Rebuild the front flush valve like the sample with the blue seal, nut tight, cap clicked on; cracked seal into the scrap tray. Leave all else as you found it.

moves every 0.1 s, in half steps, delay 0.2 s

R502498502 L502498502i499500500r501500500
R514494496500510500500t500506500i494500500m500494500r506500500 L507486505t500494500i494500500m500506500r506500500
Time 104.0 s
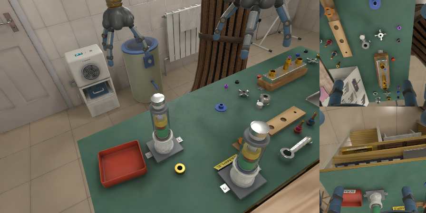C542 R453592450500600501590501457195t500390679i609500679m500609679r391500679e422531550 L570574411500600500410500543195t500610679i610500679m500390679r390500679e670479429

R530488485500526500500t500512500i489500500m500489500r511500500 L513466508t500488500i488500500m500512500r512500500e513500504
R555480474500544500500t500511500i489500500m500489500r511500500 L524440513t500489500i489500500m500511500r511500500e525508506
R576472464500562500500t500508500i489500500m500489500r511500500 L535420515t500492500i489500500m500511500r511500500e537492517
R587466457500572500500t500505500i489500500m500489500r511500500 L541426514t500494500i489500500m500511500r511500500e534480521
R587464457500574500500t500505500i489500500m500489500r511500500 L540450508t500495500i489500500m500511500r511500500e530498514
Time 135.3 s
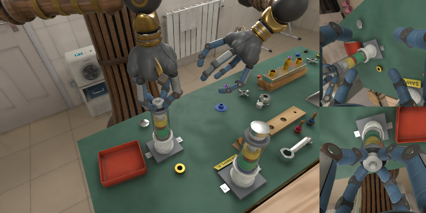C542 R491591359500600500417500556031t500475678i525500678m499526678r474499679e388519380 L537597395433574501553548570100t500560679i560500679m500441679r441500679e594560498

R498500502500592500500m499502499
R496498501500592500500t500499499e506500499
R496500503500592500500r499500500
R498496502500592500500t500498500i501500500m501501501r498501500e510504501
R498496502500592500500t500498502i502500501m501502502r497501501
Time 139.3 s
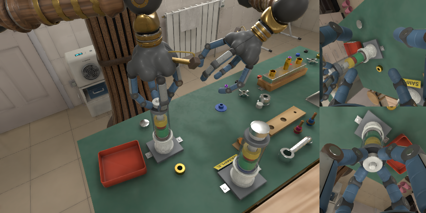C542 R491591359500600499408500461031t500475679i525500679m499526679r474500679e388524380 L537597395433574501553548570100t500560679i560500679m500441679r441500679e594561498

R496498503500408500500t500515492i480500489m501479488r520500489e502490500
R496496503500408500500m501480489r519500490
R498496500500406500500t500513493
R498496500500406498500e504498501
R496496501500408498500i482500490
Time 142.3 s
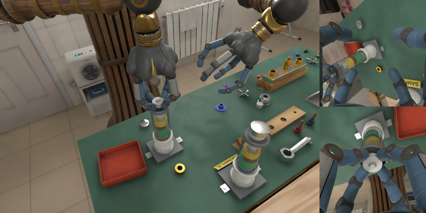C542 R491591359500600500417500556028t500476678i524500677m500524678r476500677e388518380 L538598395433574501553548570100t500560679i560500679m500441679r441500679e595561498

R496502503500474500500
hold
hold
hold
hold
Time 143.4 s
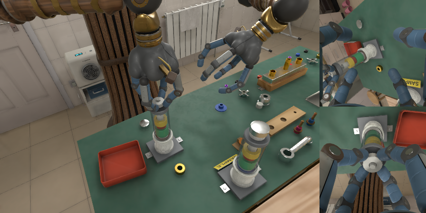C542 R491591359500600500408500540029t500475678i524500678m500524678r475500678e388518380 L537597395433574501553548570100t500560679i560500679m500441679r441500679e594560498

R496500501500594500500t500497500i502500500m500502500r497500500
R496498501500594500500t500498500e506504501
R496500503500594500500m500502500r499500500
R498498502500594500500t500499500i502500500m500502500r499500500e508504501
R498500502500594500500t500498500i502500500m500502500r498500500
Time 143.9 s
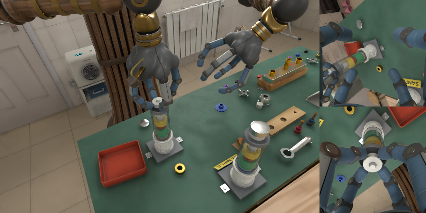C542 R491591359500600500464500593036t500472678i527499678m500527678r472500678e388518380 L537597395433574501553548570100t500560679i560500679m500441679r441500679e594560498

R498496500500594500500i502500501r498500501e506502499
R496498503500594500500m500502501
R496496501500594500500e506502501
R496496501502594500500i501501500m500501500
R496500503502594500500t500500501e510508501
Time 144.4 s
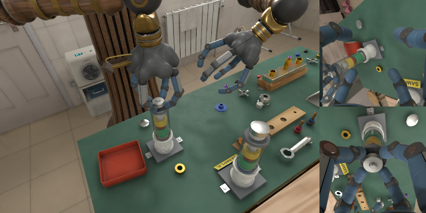C542 R491591359500600500550500586040t500470678i530499679m500530679r470500678e388519380 L537598395433574501553548570100t500560679i560500679m500441679r441500679e594561498

R496502503500594500500
R498496500500594500500e510504501
R498496500500594500500
R498498502500594500500e510504501
R497500505500592500500
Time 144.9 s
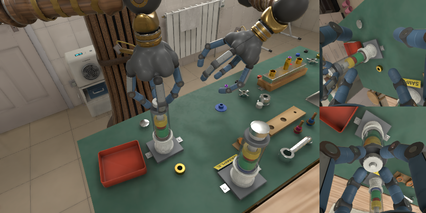C542 R491591359500600500599500514041t500470679i531500679m500531679r470500679e387520380 L537597395433574501553548570100t500560679i560500679m500441679r441500679e594559498

R498498502500592500500e506506501
R498498500502594500500e506504501
R496500503502594500500
R496498503500594500500e504508501
R496498503500594500500e504502499
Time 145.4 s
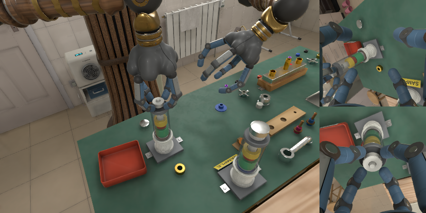C542 R491591359500600500573500432041t500470679i531500679m500531679r470500679e388521380 L537597395433574501553548570100t500560679i560500679m500441679r441500679e594560498

R496498501500594500500
R496498501500592500500e506510501
R498496500500580500500
R497500505500562498500e506506501
R496500503500536498500
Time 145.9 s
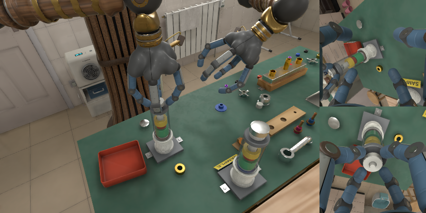C542 R491591359499600500492500400041t500470679i531500679m500531679r470500679e388522380 L538597395433574501553548570100t500560679i560500679m500441679r441500679e594560498

R498496500
R498500500500502500500
R498498502
hold
hold
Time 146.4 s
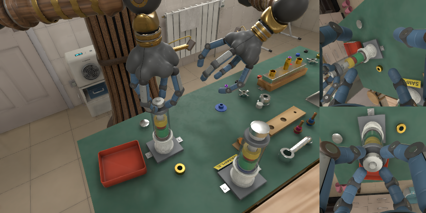C542 R491591359500600500462500407041t500470679i531500679m500531679r470500679e388523380 L537597395433574501553548570100t500560679i560500679m500441679r441500679e594559498

hold
R496498501500492500500t500505500i496500500m500496500r504500500
R496498501500484500500t500506500i495500500r505500500
R498498502500470500500t500506500i495500500m500495500r505500500
R498498502500452500500t500501500i498500500m500498500r502500500
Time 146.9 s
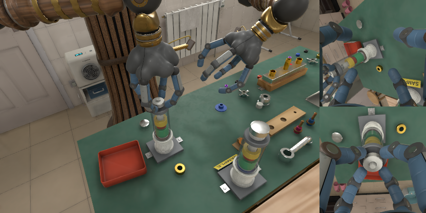C542 R491591359500600500466500406037t500472679i529500679m500529679r471500679e388523380 L537597395433574501553548570100t500560679i560500679m500441679r441500679e594559498

R496498501500430500500t500504497i494500497m500495497r505500497e506496501
R496498501500414498500t500510494i487500493m500487493r513500493
R498498502500408498500t500515492i481500489m500481489r519500489e502492500
R496500503498406500500i481500490r519500490
R498496500498406500500m499482491
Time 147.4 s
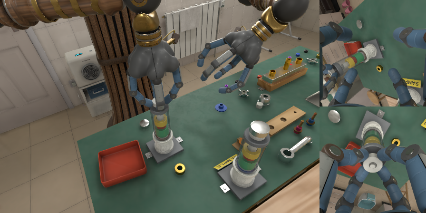C542 R491591359500600500526500404028t500477678i524500677m501524677r476500677e388522380 L537597395433574501553548570100t500560679i560500679m500441679r441500679e594559498

R498498500500406500500e510498501
R496500501500406500500
R496498501500406500500e506496501
R498498502500406500500
R498498502498406498500e506494499
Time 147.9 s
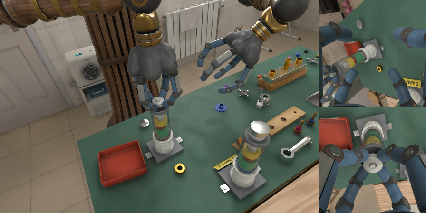C542 R491591359500600500592500461027t500477678i523500677m500524677r477500677e388521380 L537597395433574501553548570100t500560679i560500679m500441679r441500679e594559498

R498500502498406498500
R498496502500406500500e508498501
R498494500500406500500
R498498502500406500500e506498501
R496500503500406500500
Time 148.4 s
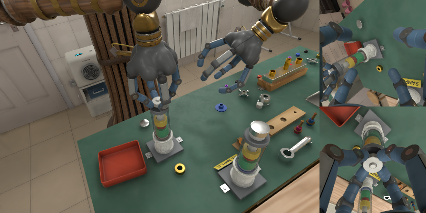C542 R491590359500600500588500548027t500477678i523500677m500524677r477500677e388519380 L537597395433574501553548570100t500560679i560500679m500441679r441500679e594559498

R498498500498406498500e502494500
R498498502498406498500
R496496503500406500500
R496498503500406500500e510502501
R496500503500406500500
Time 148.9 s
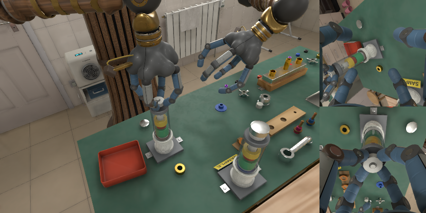C542 R491591359500600500517500599027t500477678i523500677m501524677r477500677e388518380 L537597395433574501553548570100t500560679i560500679m500441679r441500679e594560498

R496498503498406498500i482499490r518499491e504496499
R496498501498406498500
R498496500500406500500e508502501
R498496502500408500500
R496500503500420500500e508500501
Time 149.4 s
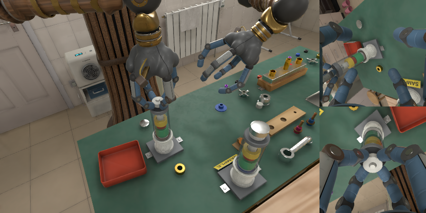C542 R491591359500600500433500575027t500477678i523500677m500524677r477500677e387518380 L537597395433574501553548570100t500560679i560500679m500441679r441500679e594560498

R496500503500438500500
R498492500500464498500
R498488502
R496488503
hold
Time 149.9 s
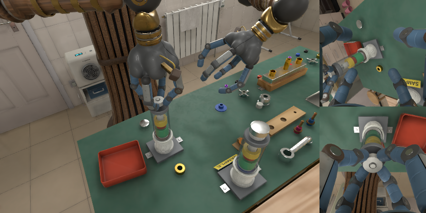C542 R491590359500600500404500527027t500477678i523500677m500524677r477500677e388517380 L537598395433574501553548570100t500560679i560500679m500441679r441500679e594559498

R496498501500500500500
hold
hold
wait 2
R496490503
R496480503
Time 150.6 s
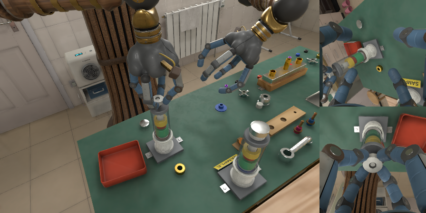C542 R491589359500600500404500527027t500477678i523500677m500524677r477500677e387517380 L537597395433574501553548570100t500560679i560500679m500441679r441500679e594559498

R499466506500502500500e510480499
R500454512500504500500e512472500
R506466540500510500500
R515490573500518500500
R519518590500520500500r518498490
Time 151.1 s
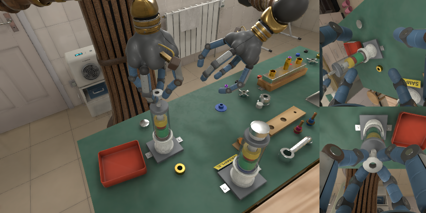C542 R491583360500600500404500529027t500477678i523500677m500524677r477500677e388512380 L537597395433574501553548570100t500560679i560500679m500441679r441500679e594560498

R520540592500522500500e527520502
R517558588502522500500
R514566581502522500500
R513574573502522500500
R512580567500522500500e525546506
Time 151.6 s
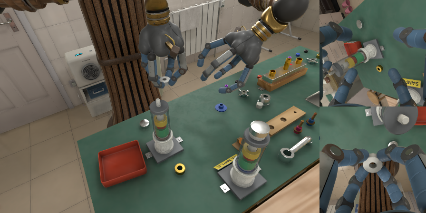C542 R497589382500600499411500546027t500477678i523500677m500524677r477500677e392516380 L538597395433574501553548570100t500560679i560500679m500441679r441500679e594559498

R511586557500522500500e526548508
R510590551500522498500e524556511
R506594542502522498500e518562511
R503596534502520500500e516564514
R502596524500520500500e515562516
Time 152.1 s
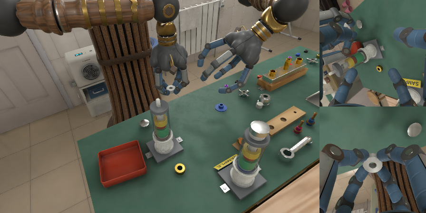C542 R501612399500600499423500564027t500477678i523500677m500524677r476500677e398529382 L537597395433574501553548570100t500560679i560500679m500441679r441500679e594559498

R500594516498520498500e511560517
R499578510500518498500e508550515
R499556506500512498500
R498536502500506498500
R498522502
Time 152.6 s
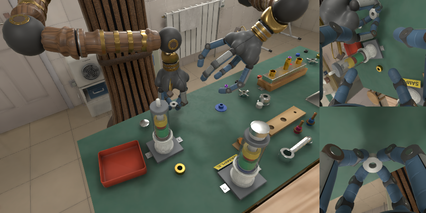C542 R502638405500600500437500578027t500477678i523500677m500524677r476500677e402545386 L537597395433574501553548570100t500560679i560500679m500441679r441500679e594559498

R498514502
R498508500
hold
R496500501
hold
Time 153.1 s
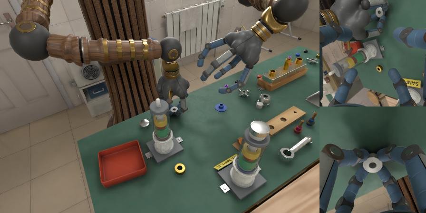C542 R502645405500600500439500579027t500477678i523500677m500524677r476500677e402549387 L537597395433574501553548570100t500560679i560500679m500441679r441500679e594559498

hold
Rt500512494i485499492m500485493r516499492
Rt500505498i494500497m500494497r507499497
Rt500499500i501500500m500501500r499500500
hold
Rt500498500i501500500m500501500r499500500
Rt500498500i502500500m500502500r498500500
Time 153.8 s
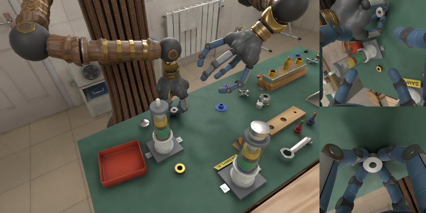C542 R502645405500600500439500579030t500476678i525500678m500525678r475500678e402549387 L537597395433574501553548570100t500560679i560500679m500441679r441500679e594559498

Rt500495500i504500500m500504500r496500500
Rt500487500i511500500m500511500r489500500
Rt500484500i516500501m500516501r484500501
Rt500487500i514500501r486500501
Rm500508501
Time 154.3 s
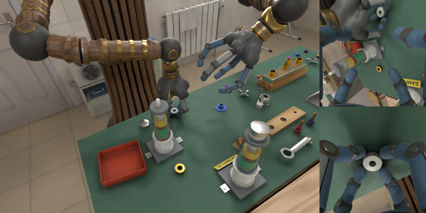C542 R502645405500600500439500579048t500465678i532500678m500533678r467500678e402549387 L537597395433574501553548570100t500560679i560500679m500441679r441500679e594559498

Ri505500501
R498498500i504500501
R498482500m500501500
R496464501500502500500
R488444502500514500500i500499500
